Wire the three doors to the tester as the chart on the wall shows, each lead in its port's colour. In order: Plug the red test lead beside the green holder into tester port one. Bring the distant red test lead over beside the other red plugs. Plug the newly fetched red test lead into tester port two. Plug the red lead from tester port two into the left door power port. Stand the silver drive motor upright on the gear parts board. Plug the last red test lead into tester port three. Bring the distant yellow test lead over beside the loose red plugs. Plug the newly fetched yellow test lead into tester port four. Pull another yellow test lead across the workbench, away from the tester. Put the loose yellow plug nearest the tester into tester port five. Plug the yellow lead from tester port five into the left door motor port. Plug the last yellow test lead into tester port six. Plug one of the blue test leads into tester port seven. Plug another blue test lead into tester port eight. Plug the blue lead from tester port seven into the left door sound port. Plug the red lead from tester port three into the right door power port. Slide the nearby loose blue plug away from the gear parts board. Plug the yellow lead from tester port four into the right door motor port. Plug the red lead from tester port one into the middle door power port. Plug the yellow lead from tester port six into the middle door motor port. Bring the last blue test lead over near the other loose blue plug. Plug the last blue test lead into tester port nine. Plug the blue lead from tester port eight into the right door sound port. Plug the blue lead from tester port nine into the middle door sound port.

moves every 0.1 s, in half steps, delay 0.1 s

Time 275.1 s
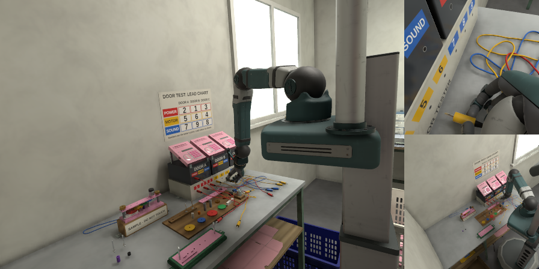C510 R530623539432573511565552556001t518534607i520555609m506545563e554485497

R497500503497500500500
R492500509493500498500
R488498513489500496500
R486498517489502496500
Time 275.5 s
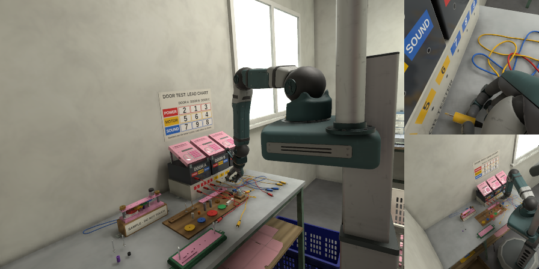C510 R528623540433574507565553554001t518534607i520555609m506545563e554485496

R486498515492502499500
R489500512
R491500508
R494500505
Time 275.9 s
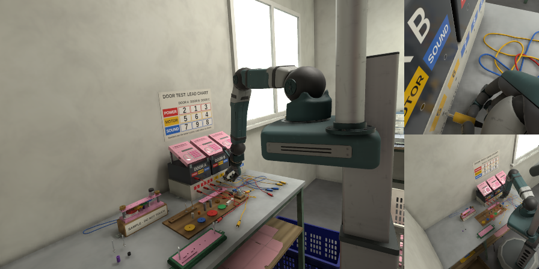C510 R526623542434575505566555551001t518534607i520555609m506545563e553486496

R494498505t501511494i501488492
R494500508t502513493i502486490
R492500509t502515492i502484489
Rt503517491i503483488
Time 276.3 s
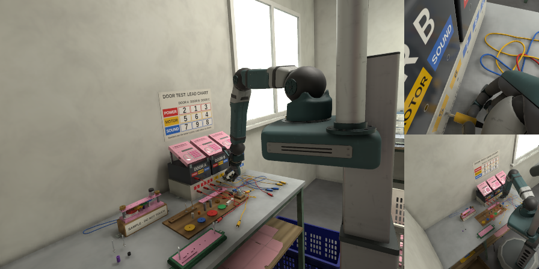C510 R526623543434575505566555551000t517534606i519555608m506545563e553486496

Rt504518489i504481486
Rt505520488i505480485
hold
R501500502503498500500
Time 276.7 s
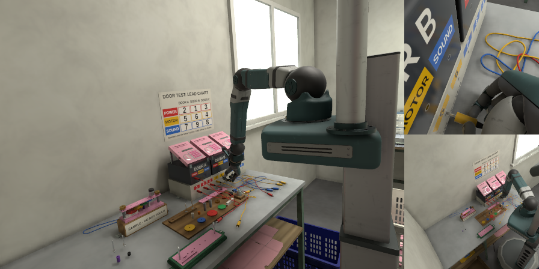C510 R526623543434575505566555551000t517534606i519555608m506545563e552486496

R510502494507498502500
R517502486507500502500
R521502479506500500500t502519489i504482487
R517500483t502515492i503485490m500501499
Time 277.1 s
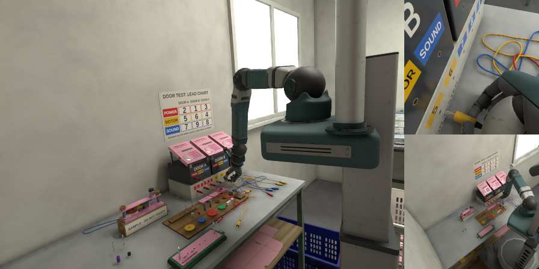C510 R528623540433574508565553554000t519534607i519554608m506545563e553485496

Rt501510495i502489493
Ri502490493
Rt501509495i501489493
hold
